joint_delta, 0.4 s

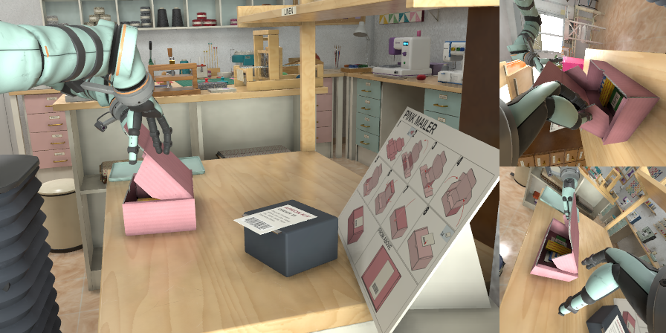R joints 59 73 -52 124 101 -65 22, 425 -159 953, -5 -1 -100, 52 86 -3, 79, tips 13 -7 104, 18 85 106, 3 86 105. L joints 39 63 -50 130 59 -40 -17, 421 97 899, 58 -17 -80, 5 98 -17, 0, tips 12 -34 103, 18 -43 105, 4 -44 105. Torso joints 240. Base. Camera 458 -1001 1142, 17 95 -26, 98 -18 -3

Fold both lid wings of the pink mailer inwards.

R577475458414611416623499t500501500i500501500m500500500 L500499499499501501500500t505471483i498519489m501513492 B500500500
